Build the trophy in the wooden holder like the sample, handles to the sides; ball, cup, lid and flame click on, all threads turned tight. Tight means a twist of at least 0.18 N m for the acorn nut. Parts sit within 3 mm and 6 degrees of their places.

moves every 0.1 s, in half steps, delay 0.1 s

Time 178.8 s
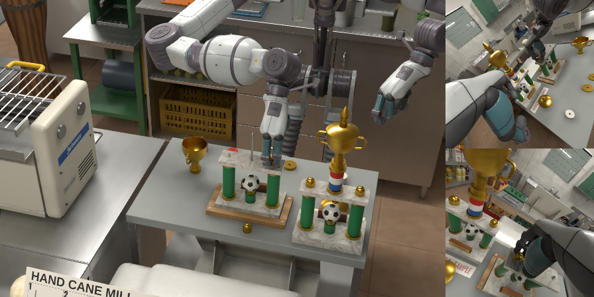C536 R537770613501600500458500409015t520541653i534576655m508575653e458736710 L613747626500600500573500569030t524476633i524408635m509446593e733715693

R506500498501570504500t505510497i498493498e567504450
R506500498502556503500t504512497i498492498m500497500e538448453
R504500499502552503500t504511497m500497499e523392452
R502500499502544503500m500496498e518390460
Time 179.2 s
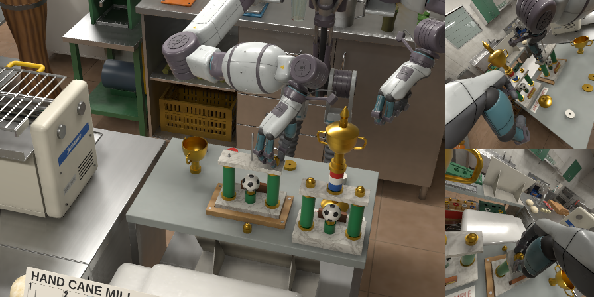C536 R537770612501600499415500447015t521542653i534577655m509577654e471735699 L613747626501600500573500569030t524476633i524408635m509446593e733716693

R502500499501524502500t503509498i499492498
R502500499503508500500m500497499e506480491
hold
Rt503508497
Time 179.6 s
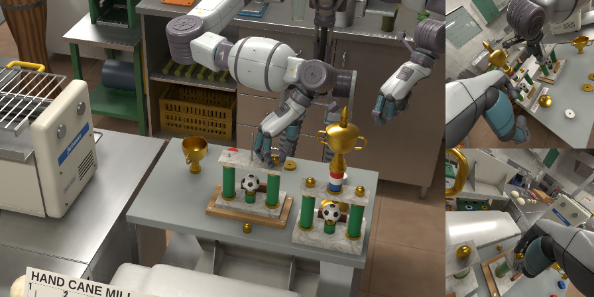C536 R537770612500600499406499466015t522542653i534577655m509577654e473721694 L614747626500600500573500569030t524476633i524408635m509446593e733716693

Rt502505499i499496499m500498500
Rt500501500i500499500m500500499e499488498
R503500500t500500501i500501500m500501500
Rt500499500i500501500m500501500
